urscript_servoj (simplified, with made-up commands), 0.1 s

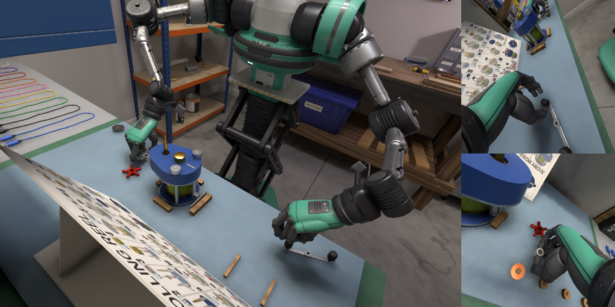R joints 78 50 -109 107 26 -50 91, 489 -148 20, 1 10 -100, 100 -1 1, 5, tips 17 32 106, 18 61 108, 7 44 66, -10 42 59, -22 41 54. L joints 26 50 -15 80 87 -79 -72, 485 350 70, 3 -1 -100, -33 94 -2, 32, tips 15 -23 124, 24 -70 125, 6 -70 125, -10 -40 66, -21 -39 60. Torso joints 291. Base. Camera 857 358 525, -70 -38 -60, -56 82 12
right: servoj([1.3628, 0.8804, -1.9000, 1.8755, 0.4556, -0.8708, 1.5820])
right: rq_move(241)
right: set_thumb([0.017, 0.032, 0.106])
right: set_index([0.018, 0.061, 0.108])
right: set_middle([0.007, 0.044, 0.066])
right: set_ring([-0.010, 0.042, 0.059])
right: set_little([-0.022, 0.041, 0.054])
left: servoj([0.4482, 0.8779, -0.2641, 1.3938, 1.5231, -1.3710, -1.2592])
left: rq_move(170)
left: set_thumb([0.015, -0.023, 0.124])
left: set_index([0.024, -0.070, 0.125])
left: set_middle([0.006, -0.070, 0.125])
left: set_ring([-0.010, -0.040, 0.066])
left: set_little([-0.021, -0.039, 0.060])
set_torso([0.291])
set_base([0.000, 0.000, 0.0000])

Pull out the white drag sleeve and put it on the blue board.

right: rq_move(243)
right: set_little([-0.021, 0.040, 0.055])
left: set_middle([0.006, -0.071, 0.125])
left: set_ring([-0.010, -0.040, 0.065])
left: set_little([-0.022, -0.039, 0.060])
